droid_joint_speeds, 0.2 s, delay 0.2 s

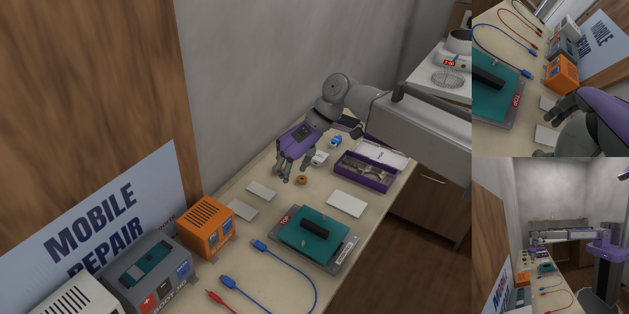R joints 30 91 195 35 -80 -90, 711 -257 999, 10 -11 -99, 59 81 -3, 42, tips 15 19 122, 24 76 123, 7 77 123, -9 32 78, -18 32 70. Torso joints 695. Base. Camera 539 393 1618, 35 -68 -65, -91 -42 -5

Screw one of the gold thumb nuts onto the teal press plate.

[0.05, -0.05, 0.153, -0.12, 0.12, 0.64, 0.55, 0.000, 0.000, 0.000, 0.000, 0.000, 0.000, 0.000, 0.000, 0.000, 0.000, 0.000, 0.000, 0.000, 0.000, 0.000, 0.000, 0.000, 0.000, 0.00]
